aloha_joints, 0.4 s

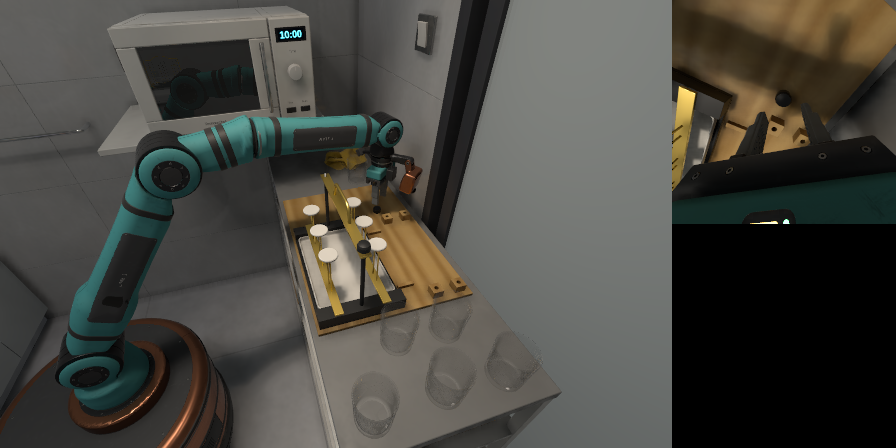R joints 5 32 66 0 81 59, 964 -73 856, 0 0 -100, 90 44 0, 47. Base. Camera 421 -724 1420, 39 67 -63, 85 -52 -3
[0.080, 0.557, 1.160, -0.003, 1.420, 1.031, 0.43, 0.000, 0.000, 0.000]

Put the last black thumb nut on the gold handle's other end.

[0.078, 0.558, 1.184, -0.010, 1.393, 1.036, 0.40, 0.000, 0.000, 0.000]
